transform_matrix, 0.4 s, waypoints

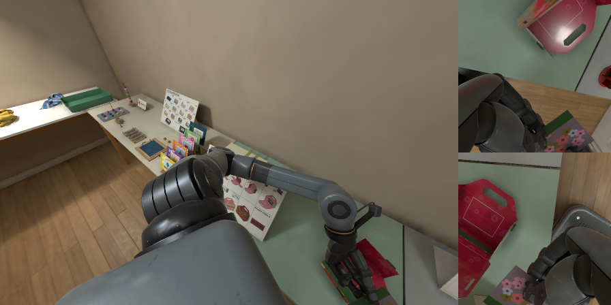R 401 -101 278, 15 93 -33, -3 -33 -94, 0, tips 17 40 123, 24 54 124, 6 54 124, -14 43 56. L 396 -31 276, -14 -97 -21, -4 -21 98, 0, tips 17 -39 123, 24 -51 125, 6 -52 125, -14 -43 56. Base. Head 65 43. Camera 86 76 764, 31 66 -68, 91 -42 0
right matrix: 0.988 -0.035 0.149 0.401 -0.152 -0.332 0.931 -0.101 0.017 -0.942 -0.334 0.278; gripper: 0.000; thumb: 0.017 0.040 0.123; index: 0.024 0.054 0.124; middle: 0.006 0.054 0.124; ring: -0.014 0.043 0.056
left matrix: 0.989 -0.043 -0.139 0.396 -0.145 -0.210 -0.967 -0.031 0.013 0.977 -0.214 0.276; gripper: 0.000; thumb: 0.017 -0.039 0.123; index: 0.024 -0.051 0.125; middle: 0.006 -0.052 0.125; ring: -0.014 -0.043 0.056
base: 0.000 0.000 0.000
head: 1.133 0.747

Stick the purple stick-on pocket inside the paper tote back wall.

right matrix: 0.988 -0.034 0.150 0.400 -0.152 -0.332 0.931 -0.103 0.018 -0.943 -0.334 0.278; thumb: 0.019 0.049 0.120; index: 0.024 0.049 0.122; middle: 0.006 0.050 0.122; ring: -0.013 0.043 0.056
left matrix: 0.989 -0.044 -0.139 0.396 -0.145 -0.211 -0.967 -0.032 0.013 0.977 -0.215 0.277; thumb: 0.018 -0.050 0.120; index: 0.024 -0.045 0.123; middle: 0.006 -0.048 0.123; ring: -0.013 -0.043 0.056
base: -0.006 0.000 0.101
head: 1.132 0.747
